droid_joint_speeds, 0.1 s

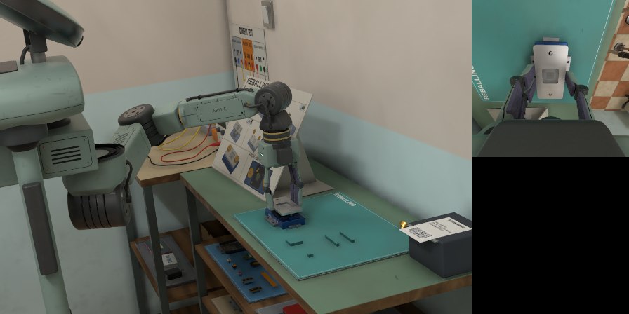R joints -70 99 76 113 -104 -99 43, 655 93 57, 0 0 -100, -100 -3 0, 54. Torso joints 572. Camera 111 -1446 638, 26 92 -27, 95 -30 -11

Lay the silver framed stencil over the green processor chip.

[0.00, -0.04, 0.04, 0.03, 0.05, 0.03, -0.01, 0.59, 0.000]
